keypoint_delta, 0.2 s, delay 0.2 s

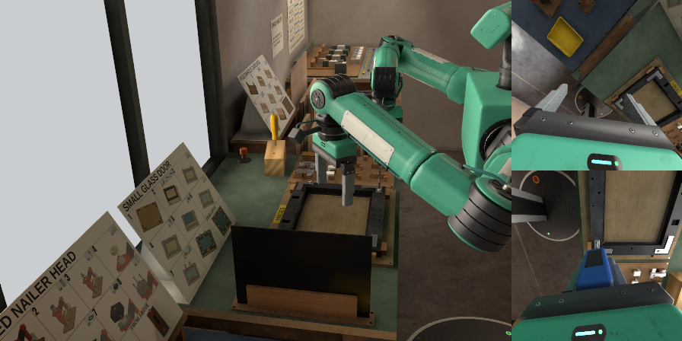R 357 629 1564, -1 100 1, -100 -1 8, 42. L 138 513 1038, 1 100 0, -33 0 94, 110. Base. Camera 821, -2 41 91, 100 6 0

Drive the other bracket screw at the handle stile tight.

R500509500489500500510500499 L500500500501500500501500500 B500500500
